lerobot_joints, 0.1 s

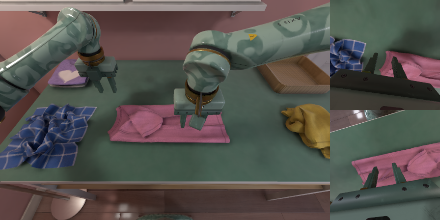R joints 123 26 -110 121 -103 86 -115, 400 -78 114, 1 0 -100, 0 100 0, 40. L joints 82 35 -60 91 126 -138 -78, 557 214 105, 1 0 -100, 1 -100 0, 40. Torso joints 249. Base. Head 0 52. Camera 180 0 456, 62 0 -78, 0 -100 0
{"right_j1.pos": 123.3, "right_j2.pos": 25.9, "right_j3.pos": -109.6, "right_j4.pos": 120.9, "right_j5.pos": -103.2, "right_j6.pos": 85.9, "right_j7.pos": -115.0, "right_grip.pos": 36, "left_j1.pos": 82.4, "left_j2.pos": 35.5, "left_j3.pos": -60.0, "left_j4.pos": 90.7, "left_j5.pos": 125.9, "left_j6.pos": -137.9, "left_j7.pos": -78.5, "left_grip.pos": 36, "t1.pos": 248.5, "forward.pos": 0.0, "left.pos": 0.0, "turn_left.pos": 0.0, "pan.pos": -0.1, "tilt.pos": 51.7}

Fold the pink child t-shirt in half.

{"right_j1.pos": 123.3, "right_j2.pos": 26.2, "right_j3.pos": -109.7, "right_j4.pos": 121.0, "right_j5.pos": -103.3, "right_j6.pos": 85.8, "right_j7.pos": -115.2, "right_grip.pos": 36, "left_j1.pos": 82.6, "left_j2.pos": 35.2, "left_j3.pos": -60.1, "left_j4.pos": 90.6, "left_j5.pos": 125.9, "left_j6.pos": -138.0, "left_j7.pos": -78.3, "left_grip.pos": 36, "t1.pos": 248.5, "forward.pos": -4.2, "left.pos": 29.5, "turn_left.pos": 0.2, "pan.pos": 0.0, "tilt.pos": 51.6}
